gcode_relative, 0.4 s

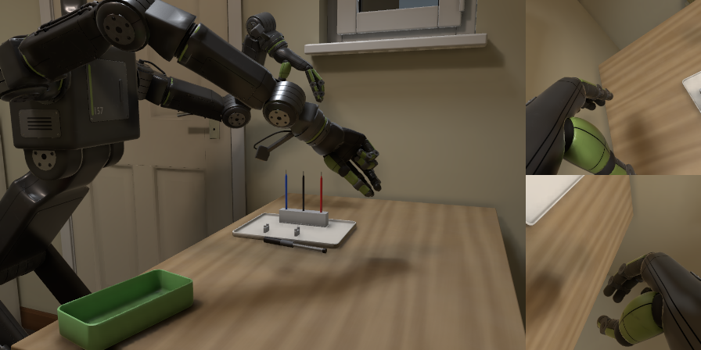R 723 -126 145, 67 -21 -71, 24 97 -7, 24, tips 15 27 124, 24 66 125, 6 66 125, -10 40 66, -21 39 60. L 511 263 312, 0 0 -100, -100 0 0, 96, tips 15 12 123, 21 -106 124, 4 -106 125, -13 -107 122, -28 -104 102. Base. Camera 763 -985 317, -27 95 -17, 96 27 -2

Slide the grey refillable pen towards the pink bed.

T1 G91 G1 X-46.5 Y15.0 Z-52.2 A6.7 B17.9 C-1.3 S23.9
